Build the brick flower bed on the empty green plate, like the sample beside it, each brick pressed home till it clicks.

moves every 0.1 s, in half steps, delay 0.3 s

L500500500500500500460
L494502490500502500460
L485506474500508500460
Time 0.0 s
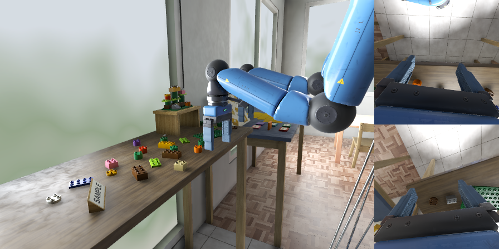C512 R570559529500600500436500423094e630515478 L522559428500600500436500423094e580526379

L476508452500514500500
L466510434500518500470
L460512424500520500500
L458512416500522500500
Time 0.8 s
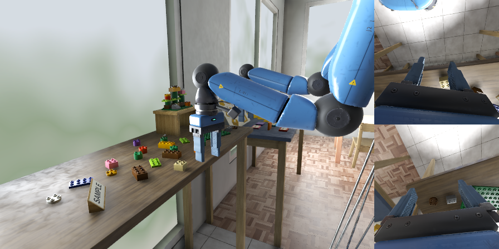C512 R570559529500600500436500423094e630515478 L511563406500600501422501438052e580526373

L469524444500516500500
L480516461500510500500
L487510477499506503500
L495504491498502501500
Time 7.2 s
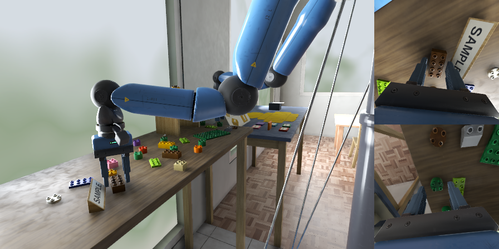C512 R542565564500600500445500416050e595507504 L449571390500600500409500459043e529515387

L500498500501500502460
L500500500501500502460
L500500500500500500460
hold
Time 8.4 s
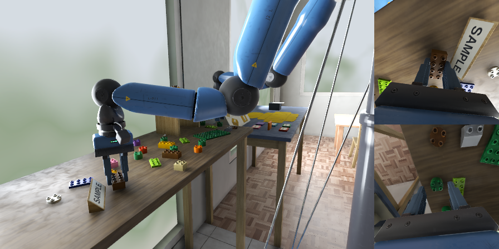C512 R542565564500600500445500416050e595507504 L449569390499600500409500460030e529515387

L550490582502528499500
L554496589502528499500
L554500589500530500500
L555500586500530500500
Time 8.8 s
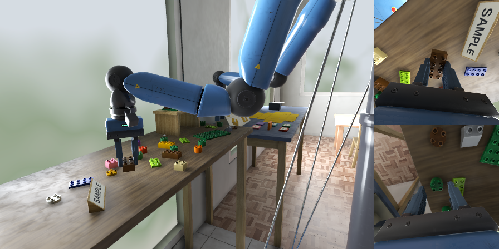C512 R542565564500600500445500416050e595507504 L456562402499600500404499473030e533516389

L555500586501530497500
L554500589501530497500
L554500589502530499500
L554500589502530499500
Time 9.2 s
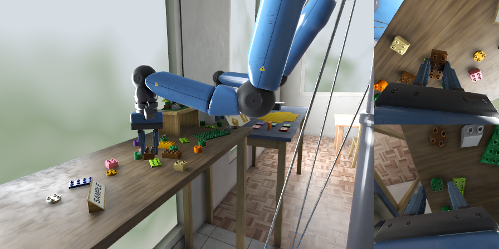C512 R542565564500600500445500416050e595507504 L468561422499600500400499496030e541518392

L552500590502530499500
L552500590502530499500
L554500589500530500500
L553500587500530500500
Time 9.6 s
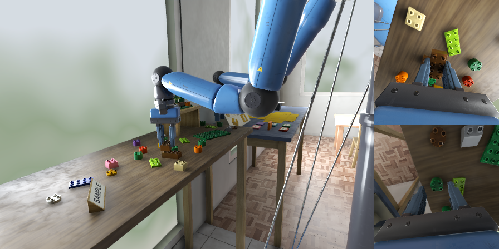C512 R542565564500600500445500416050e595507504 L480562442500600500402500519030e544518395

L554498589502528499500
L554498589502528499500
L553498587502530499500
L551500588502530499500
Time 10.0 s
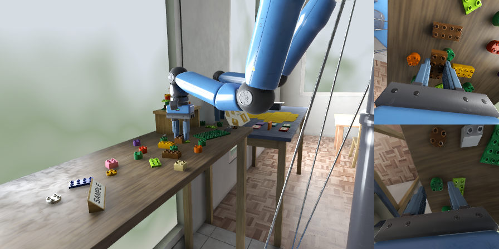C512 R542565564500600500445500416050e595507504 L492562462500600499409500541030e544517401

L552500590502530499500
L554498589500530500500
L553500587500530500500
L548508579502526499500
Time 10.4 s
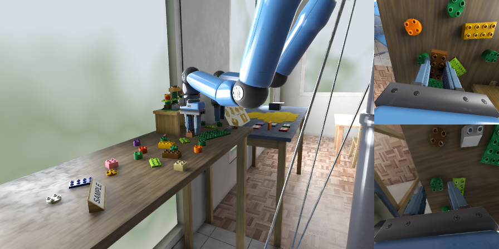C512 R542565564500600500445500416050e595507504 L504562482500600500421500561030e543515411

L541518566502522499500
L528526546502516499500
L515528524503508501500
L505518509
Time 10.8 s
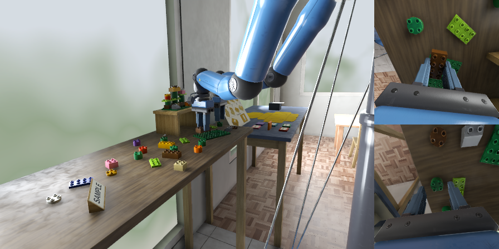C512 R542565564500600500445500416050e595507504 L515563500500600499435501576030e543510424

L500506500500502500500
hold
hold
L502502499
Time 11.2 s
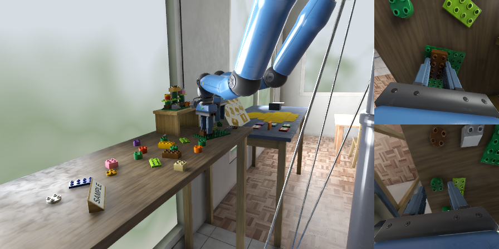C512 R542565564500600500445500416050e595507504 L518568505500600500440500580030e544508429

L502506499
L499510498
L499512498
L501520497
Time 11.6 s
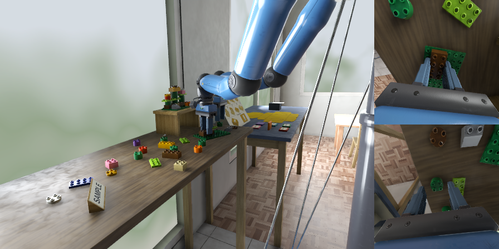C512 R542565564500600500445500416050e595507504 L518569505500600500441500580030e543508429

L502532495
L502534495
hold
hold
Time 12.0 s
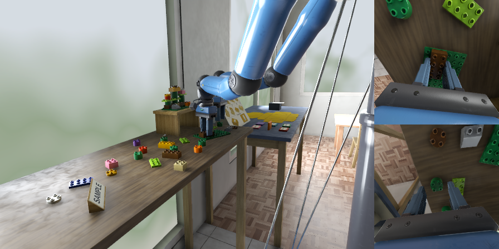C512 R542565563500600500445500416050e595507504 L518570505500600501441499580030e543507429

R496516505 L501514497
R496528502500498500500 L502502499
R498530501 L500498500
R500524500
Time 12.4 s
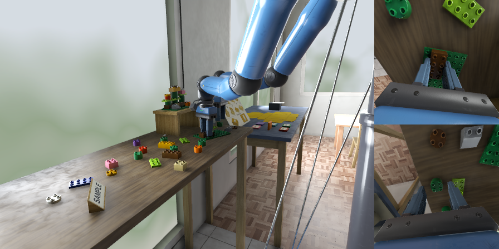C512 R542565563500600500445500416050e595507504 L518571505499600501441499580030e543507429

R502514499
R502506499
R500504500
hold
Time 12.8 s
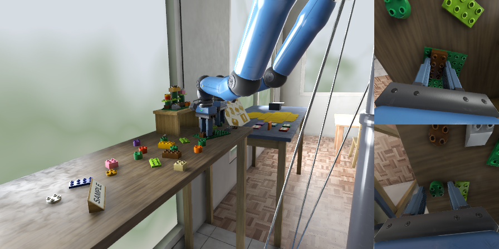C512 R542572564500600500446500416050e595507504 L518570505500600500441500580030e543508429

hold
R500500500500500500460 L500500500500500500520
R502498499500500500460
R501498497500500500460
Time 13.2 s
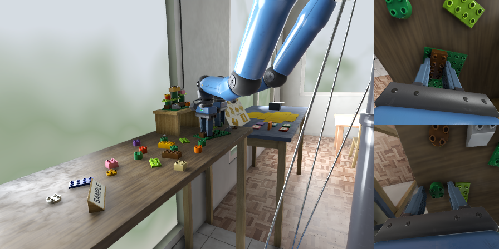C512 R542572564500600500446500416050e595507504 L518570505500600500441500580030e543508429

hold
R500500500
R500500500500500500460
hold
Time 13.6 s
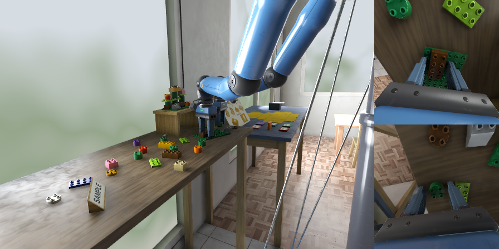C512 R542572564500600500446500416048e595507504 L518570505500600500441500580050e543508429

R500500500
R500496500 L502496499
R499478498 L502476499
R498460492500502500500 L500458496
R490454474500504500500 L493456479500496500500
